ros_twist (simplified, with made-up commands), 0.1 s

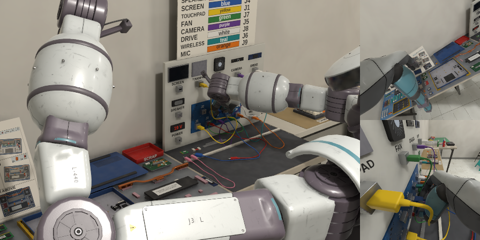R 1026 -404 120, 55 -4 -83, -10 -100 -1, 4, tips 23 40 133, 27 73 135, 9 55 78. L 608 461 482, 0 0 -100, -100 0 0, 119, tips 21 14 152, 30 -130 154, 6 -130 154. Base. Camera -397 959 887, 72 -58 -38, -63 -78 1

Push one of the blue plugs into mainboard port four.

right_twist: {linear: {x: 0.000, y: 0.000, z: 0.000}, angular: {x: 0.00, y: 0.00, z: 0.00}}
right_gripper: {position: 0.000}
right_thumb: {thumb_x: 0.000, thumb_y: 0.000, thumb_z: 0.000}
right_index: {index_x: 0.000, index_y: 0.000, index_z: 0.000}
right_middle: {middle_x: 0.000, middle_y: 0.000, middle_z: 0.000}
left_twist: {linear: {x: 0.000, y: 0.000, z: 0.000}, angular: {x: 0.00, y: 0.00, z: 0.00}}
left_gripper: {position: 0.119}
left_thumb: {thumb_x: 0.000, thumb_y: 0.000, thumb_z: 0.000}
left_index: {index_x: 0.000, index_y: 0.000, index_z: 0.000}
left_middle: {middle_x: 0.000, middle_y: 0.000, middle_z: 0.000}
cmd_vel: {linear: {x: 0.000, y: 0.000}, angular: {z: 0.00}}
